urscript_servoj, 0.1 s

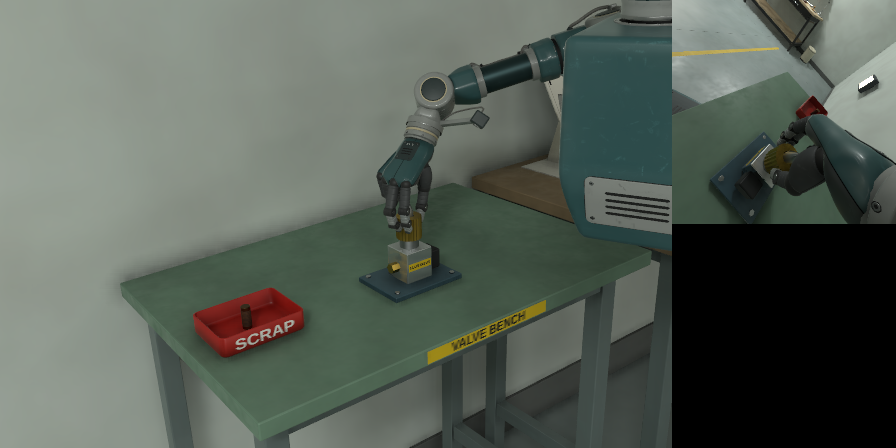R joints 83 70 -99 101 119 -55 -66, 461 -229 116, -1 0 -100, 12 99 0, 34, tips 15 23 124, 24 70 125, 6 74 125, -10 42 56, -22 42 51. Torso joints 769. Base. Camera -107 854 604, 52 -77 -37, -84 -54 -6
servoj([1.4431, 1.2248, -1.7327, 1.7711, 2.0780, -0.9607, -1.1567])
rq_move(165)
set_thumb([0.015, 0.023, 0.124])
set_index([0.024, 0.070, 0.125])
set_middle([0.006, 0.074, 0.125])
set_ring([-0.010, 0.042, 0.056])
set_little([-0.022, 0.042, 0.051])
set_torso([0.769])
set_base([0.000, 0.000, 0.0000])

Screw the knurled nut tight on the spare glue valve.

servoj([1.5200, 1.3066, -1.8350, 1.9189, 1.8568, -0.7368, -0.6892])
rq_move(205)
set_thumb([0.019, 0.055, 0.113])
set_index([0.021, 0.053, 0.120])
set_middle([0.006, 0.057, 0.119])
set_ring([-0.010, 0.043, 0.056])
set_little([-0.021, 0.041, 0.052])
set_torso([0.766])
set_base([0.000, 0.000, -0.0004])
